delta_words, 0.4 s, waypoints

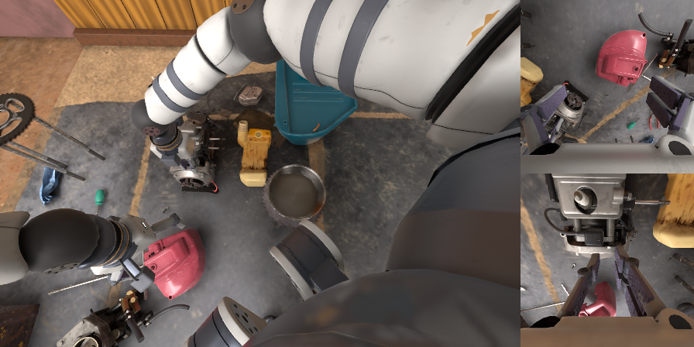R -212 556 242, -1 100 0, 100 1 -2, 24. L -227 472 13, 0 100 0, -72 0 -69, 120. Camera 726, 0 93 36, 100 0 0

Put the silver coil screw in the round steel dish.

R right 3 down 2 away 8 cw 4 close 5 L right 0
